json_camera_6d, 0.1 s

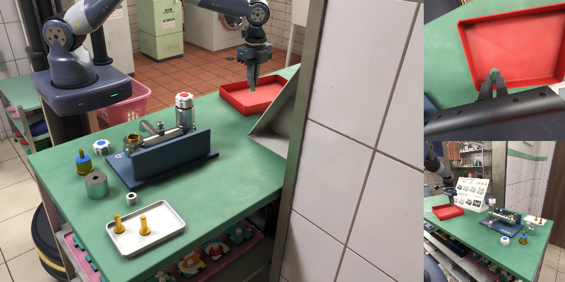R 136 -199 1177, -1 84 54, 81 -31 49, 10. Base. Camera 552, 1 -84 -54
{"arm": {"position": [0.136, -0.199, 1.177], "rotation": [-0.584, -0.441, 0.681, 0.811, -0.311, 0.495], "gripper": 0.010}, "base": [0.000, 0.000, 0.000]}

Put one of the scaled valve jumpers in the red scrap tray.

{"arm": {"position": [0.136, -0.192, 1.182], "rotation": [-0.584, -0.441, 0.681, 0.811, -0.311, 0.495], "gripper": 0.000}, "base": [0.000, 0.000, 0.000]}
